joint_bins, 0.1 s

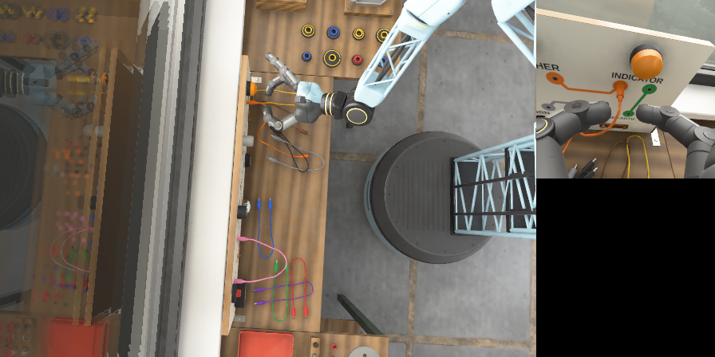R joints 49 78 30 110 -18 -60 49, 801 -223 183, 92 -13 -38, -8 -99 13, 28, tips 0 -29 158, 30 121 160, 0 22 160, -30 122 160. Torso joints 802. Base. Camera 793 118 1467, 0 -9 -100, -100 -3 1

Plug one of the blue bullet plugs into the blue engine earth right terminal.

125 122 127 130 140 137 126 43 128 128 128 128 128 128 128 128 128 128 128 128 128 128 128 128
